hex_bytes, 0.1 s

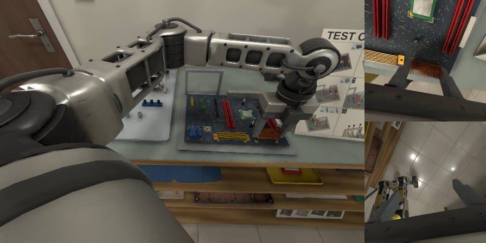R 515 101 -196, 0 100 0, 69 0 -72, 110. L 247 325 284, 0 100 0, 100 0 -6, 59. Base. Head 46 45. Camera 373, 0 70 71, 100 0 0

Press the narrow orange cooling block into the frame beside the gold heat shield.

80080080080080080000080180B80D8008008008EB800800800800800
